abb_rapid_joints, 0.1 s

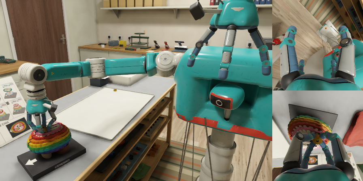R joints 41 78 -26 69 -99 98 -134, 449 -607 158, 0 0 -100, 64 -77 0, 18, tips 0 -16 122, 16 0 122, 0 15 122, -15 0 122. L joints 123 19 -62 55 -69 114 -20, 418 -18 457, 0 0 -100, 0 -100 0, 126, tips 0 73 123, 73 0 123, 0 -73 123, -73 0 123. Torso joints 415. Base. Camera 865 -6 550, -84 -42 -35, -45 89 1
T_ROB_R: MoveAbsJ [40.7,78.2,-25.8,68.9,-99.1,98.3,-133.8], vmax, fine, tool0;
T_ROB_R: g_MoveTo 18.1;
T_ROB_R: Set_thumb [0.0,-16.3,121.6];
T_ROB_R: Set_index [15.9,0.0,122.0];
T_ROB_R: Set_middle [0.0,15.1,121.9];
T_ROB_R: Set_ring [-15.5,0.0,121.7];
T_ROB_L: MoveAbsJ [123.3,19.4,-62.1,54.9,-68.7,114.1,-19.7], vmax, fine, tool0;
T_ROB_L: g_MoveTo 126.1;
T_ROB_L: Set_thumb [0.0,72.7,123.1];
T_ROB_L: Set_index [72.8,0.0,123.1];
T_ROB_L: Set_middle [0.0,-72.8,123.1];
T_ROB_L: Set_ring [-72.8,0.0,123.1];
Set_torso [414.9];
Set_base [0.0,0.0,0.0];

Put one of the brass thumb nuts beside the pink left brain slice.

T_ROB_R: MoveAbsJ [40.5,77.8,-25.3,68.7,-99.7,98.4,-104.2], vmax, fine, tool0;
T_ROB_R: g_MoveTo 3.2;
T_ROB_R: Set_thumb [0.0,10.8,101.6];
T_ROB_R: Set_index [-25.0,3.0,82.1];
T_ROB_R: Set_middle [-1.0,-25.7,82.0];
T_ROB_R: Set_ring [24.6,3.0,82.8];
T_ROB_L: MoveAbsJ [123.3,19.2,-62.1,54.6,-68.7,114.1,-19.8], vmax, fine, tool0;
Set_base [0.1,-0.3,0.0];
